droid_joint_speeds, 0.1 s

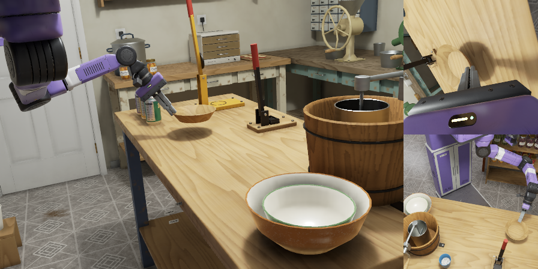R joints -58 68 80 105 99 72 108, 875 -35 99, 29 -48 -83, -42 71 -56, 2. Torso joints 419. Camera -409 -754 463, 86 41 -30, 40 -91 -8

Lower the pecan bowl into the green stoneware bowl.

[-0.01, 0.20, -0.14, 0.42, -0.31, 0.21, -0.11, 1.00, -0.002]
